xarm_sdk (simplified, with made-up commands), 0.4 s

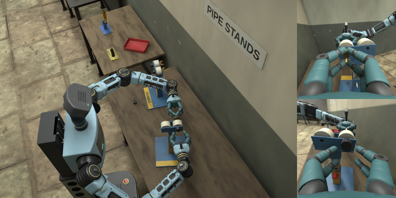R 541 -20 1040, 8 98 -17, 99 -6 9, 42, tips 19 -29 131, 19 29 131, -19 29 131, -19 -28 131. L 547 104 1059, -7 -100 -1, -99 7 -8, 0, tips 18 6 130, 19 -7 130, -19 -7 130, -19 7 131. Base. Camera 375 -831 2375, 2 64 -77, 99 -13 -8
right.set_servo_cartesian([541.5, -19.7, 1040.1, 153.2, -79.1, 112.8])
right.set_gripper_position(316)
right.move_thumb(18.6, -28.7, 130.8)
right.move_index(18.6, 29.0, 130.8)
right.move_middle(-18.6, 28.6, 130.9)
right.move_ring(-18.6, -28.2, 130.7)
left.set_servo_cartesian([547.2, 104.2, 1058.7, -93.7, -85.2, 179.7])
left.set_gripper_position(0)
left.move_thumb(18.2, 6.0, 129.9)
left.move_index(18.6, -7.3, 130.3)
left.move_middle(-18.6, -6.7, 130.4)
left.move_ring(-18.6, 6.7, 130.6)
base.move(0.0, 0.0, 0.0)

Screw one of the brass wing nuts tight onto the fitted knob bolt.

right.set_servo_cartesian([541.2, -15.8, 1040.4, 153.6, -79.1, 112.3])
right.set_gripper_position(308)
right.move_thumb(18.6, -28.5, 130.7)
right.move_middle(-18.6, 28.8, 130.9)
right.move_ring(-18.6, -28.5, 130.7)
left.set_servo_cartesian([547.7, 101.2, 1058.6, -93.6, -85.1, 179.7])
left.move_thumb(19.2, -18.0, 115.9)
left.move_index(18.6, 31.5, 98.1)
left.move_middle(-18.6, 32.3, 96.9)
left.move_ring(-18.6, -32.2, 97.2)
base.move(0.0, -0.1, 0.0)
